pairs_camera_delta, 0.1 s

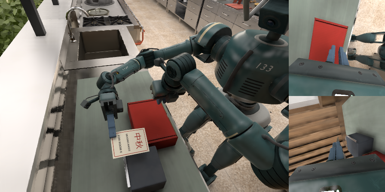R -99 119 474, 22 83 -51, -10 54 84, 0. L 67 17 586, -14 45 88, 96 -15 23, 13. Base. Camera 588, 4 -72 -69

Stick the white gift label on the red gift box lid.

R: position x=+24 y=-33 z=+39 rotation rx=-0.4 ry=-0.3 rz=-1.0 grip=+1 | L: position x=-1 y=-6 z=+4 rotation rx=+0.2 ry=+1.2 rz=-0.2 | base forward=+0 left=+0 turn_left=+0.0
